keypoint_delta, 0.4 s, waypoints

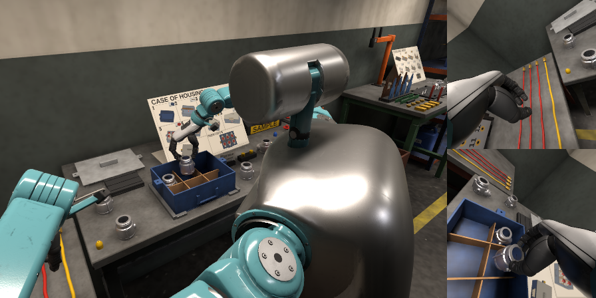R -138 484 860, 2 100 6, -99 2 -10, 33, tips 14 20 124, 21 70 125, 4 68 125. L -333 430 361, 0 100 0, 90 0 -44, 15, tips 15 -31 124, 21 -62 125, 4 -62 125. Base. Camera 1463, 0 47 88, 100 0 0

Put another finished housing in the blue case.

R500552500486500498514500502t502523494i499483495m500493498 L501499500495500502503500498t500500500i500501500m500501500 B500500500
